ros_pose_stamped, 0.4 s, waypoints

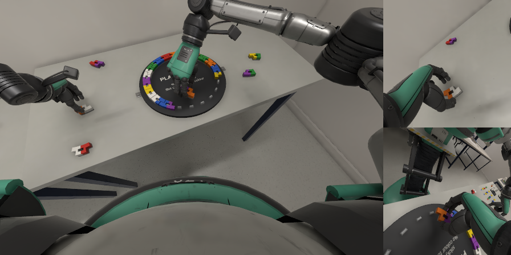R 432 -3 83, 1 1 -100, -84 54 0, 24, tips 15 27 124, 24 66 126, 6 66 125, -10 43 56, -22 41 51. L 422 387 41, 0 0 -100, -90 -44 0, 47, tips 15 -16 124, 24 -78 126, 7 -78 125, -10 -40 66, -22 -39 60. Base. Head -2 58. Camera 107 -3 446, 44 -2 -90, -4 -100 0
right_pose: {position: {x: 0.4319, y: -0.0028, z: 0.0830}, orientation: {x: -0.480, y: 0.877, z: 0.002, w: 0.005}}
right_gripper: {position: 0.0245}
right_thumb: {thumb_x: 0.0152, thumb_y: 0.0267, thumb_z: 0.1241}
right_index: {index_x: 0.0237, index_y: 0.0664, index_z: 0.1255}
right_middle: {middle_x: 0.0064, middle_y: 0.0660, middle_z: 0.1254}
right_ring: {ring_x: -0.0101, ring_y: 0.0425, ring_z: 0.0561}
right_little: {little_x: -0.0217, little_y: 0.0413, little_z: 0.0511}
left_pose: {position: {x: 0.4215, y: 0.3867, z: 0.0407}, orientation: {x: -0.847, y: 0.531, z: 0.002, w: 0.000}}
left_gripper: {position: 0.0472}
left_thumb: {thumb_x: 0.0151, thumb_y: -0.0157, thumb_z: 0.1240}
left_index: {index_x: 0.0240, index_y: -0.0779, index_z: 0.1256}
left_middle: {middle_x: 0.0067, middle_y: -0.0778, middle_z: 0.1251}
left_ring: {ring_x: -0.0098, ring_y: -0.0400, ring_z: 0.0659}
left_little: {little_x: -0.0215, little_y: -0.0394, little_z: 0.0597}
base: {forward: 0.0000, left: 0.0000, turn_left: 0.000}
head: {pan: -0.043, tilt: 1.017}

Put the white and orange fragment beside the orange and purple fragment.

right_pose: {position: {x: 0.4071, y: 0.0239, z: 0.0625}, orientation: {x: -0.657, y: 0.754, z: 0.005, w: 0.004}}
right_gripper: {position: 0.0099}
right_thumb: {thumb_x: 0.0175, thumb_y: 0.0488, thumb_z: 0.1171}
right_index: {index_x: 0.0223, index_y: 0.0558, index_z: 0.1225}
right_middle: {middle_x: 0.0061, middle_y: 0.0552, middle_z: 0.1214}
right_ring: {ring_x: -0.0103, ring_y: 0.0428, ring_z: 0.0560}
right_little: {little_x: -0.0213, little_y: 0.0413, little_z: 0.0509}
left_pose: {position: {x: 0.4214, y: 0.3867, z: 0.0406}, orientation: {x: -0.847, y: 0.532, z: 0.002, w: 0.000}}
left_gripper: {position: 0.0473}
left_thumb: {thumb_x: 0.0152, thumb_y: -0.0155, thumb_z: 0.1240}
left_index: {index_x: 0.0239, index_y: -0.0781, index_z: 0.1256}
left_ring: {ring_x: -0.0098, ring_y: -0.0399, ring_z: 0.0659}
left_little: {little_x: -0.0209, little_y: -0.0395, little_z: 0.0593}
base: {forward: -0.0001, left: 0.0001, turn_left: 0.000}
